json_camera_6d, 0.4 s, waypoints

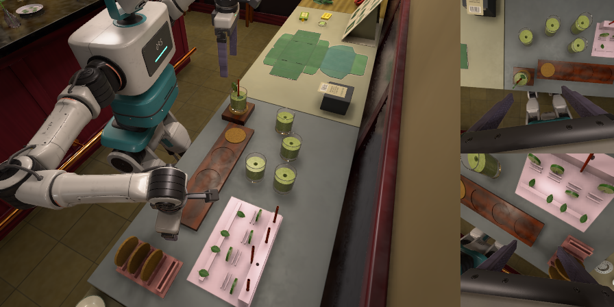R -145 168 689, -12 42 90, -10 90 -43, 107. L -5 -311 860, 3 64 77, -22 75 -62, 128. Camera 760, -3 -64 -77
{"right": {"position": [-0.145, 0.168, 0.689], "rotation": [0.987, 0.142, 0.068, -0.100, 0.898, -0.428], "gripper": 0.107}, "left": {"position": [-0.005, -0.311, 0.860], "rotation": [0.975, 0.152, -0.162, -0.221, 0.752, -0.621], "gripper": 0.128}}

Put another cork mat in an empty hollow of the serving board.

{"right": {"position": [-0.194, 0.253, 0.619], "rotation": [0.815, 0.565, 0.128, -0.411, 0.720, -0.559], "gripper": 0.107}, "left": {"position": [-0.004, -0.311, 0.860], "rotation": [0.975, 0.153, -0.162, -0.221, 0.752, -0.621], "gripper": 0.128}}
